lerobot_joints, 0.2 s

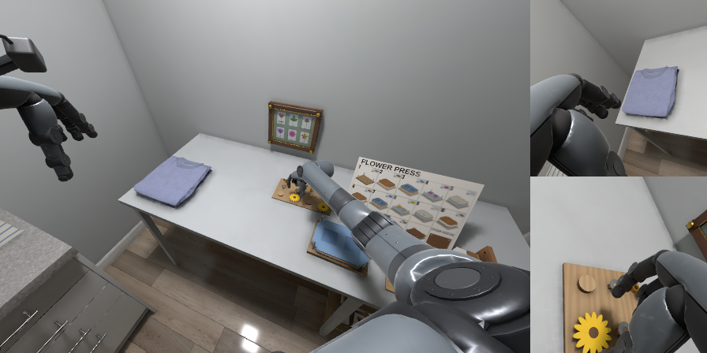R joints 31 33 -15 51 49 -44 -18, 674 -409 74, -1 -1 -100, 98 20 -1, 42, tips 17 6 124, 27 86 125, 6 44 75, -13 40 67. L joints 67 74 -29 132 78 -101 68, 498 162 577, 0 0 -100, -100 0 0, 96, tips 17 13 122, 29 -106 123, 6 -107 125, -18 -107 121. Torso joints 814. Base. Head -22 43. Camera 128 -31 773, 67 -27 -69, -37 -93 0
{"right_j1.pos": 31.1, "right_j2.pos": 32.6, "right_j3.pos": -14.9, "right_j4.pos": 50.7, "right_j5.pos": 49.3, "right_j6.pos": -44.5, "right_j7.pos": -18.5, "right_grip.pos": 44, "right_thumb_x.pos": 16.7, "right_thumb_y.pos": 6.3, "right_thumb_z.pos": 123.5, "right_index_x.pos": 27.1, "right_index_y.pos": 85.8, "right_index_z.pos": 125.1, "right_middle_x.pos": 5.6, "right_middle_y.pos": 43.9, "right_middle_z.pos": 75.1, "right_ring_x.pos": -13.1, "right_ring_y.pos": 40.2, "right_ring_z.pos": 66.5, "left_j1.pos": 67.3, "left_j2.pos": 73.6, "left_j3.pos": -29.0, "left_j4.pos": 131.9, "left_j5.pos": 78.3, "left_j6.pos": -100.8, "left_j7.pos": 67.5, "left_grip.pos": 100, "left_thumb_x.pos": 16.9, "left_thumb_y.pos": 12.7, "left_thumb_z.pos": 121.9, "left_index_x.pos": 29.1, "left_index_y.pos": -106.0, "left_index_z.pos": 123.5, "left_middle_x.pos": 5.6, "left_middle_y.pos": -106.9, "left_middle_z.pos": 124.6, "left_ring_x.pos": -18.0, "left_ring_y.pos": -107.0, "left_ring_z.pos": 121.0, "t1.pos": 813.8, "forward.pos": 0.0, "left.pos": 0.0, "turn_left.pos": 0.0, "pan.pos": -21.9, "tilt.pos": 43.4}

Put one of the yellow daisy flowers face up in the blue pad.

{"right_j1.pos": 31.3, "right_j2.pos": 32.2, "right_j3.pos": -15.0, "right_j4.pos": 49.7, "right_j5.pos": 48.9, "right_j6.pos": -43.2, "right_j7.pos": -18.4, "right_grip.pos": 44, "right_thumb_x.pos": 16.8, "right_thumb_y.pos": 6.2, "right_thumb_z.pos": 123.5, "right_index_x.pos": 27.5, "right_index_y.pos": 86.0, "right_index_z.pos": 125.1, "right_middle_x.pos": 5.6, "right_middle_y.pos": 43.9, "right_middle_z.pos": 75.2, "right_ring_x.pos": -13.1, "right_ring_y.pos": 40.2, "right_ring_z.pos": 66.6, "left_j1.pos": 67.3, "left_j2.pos": 73.7, "left_j3.pos": -28.9, "left_j4.pos": 132.0, "left_j5.pos": 78.4, "left_j6.pos": -100.8, "left_j7.pos": 67.5, "left_grip.pos": 100, "left_thumb_x.pos": 16.8, "left_thumb_y.pos": 12.6, "left_thumb_z.pos": 122.0, "left_index_x.pos": 29.1, "left_index_y.pos": -106.0, "left_index_z.pos": 123.5, "left_middle_x.pos": 5.6, "left_middle_y.pos": -106.9, "left_middle_z.pos": 124.6, "left_ring_x.pos": -18.0, "left_ring_y.pos": -107.0, "left_ring_z.pos": 121.0, "t1.pos": 813.9, "forward.pos": 0.0, "left.pos": 0.0, "turn_left.pos": 0.0, "pan.pos": -21.9, "tilt.pos": 43.4}
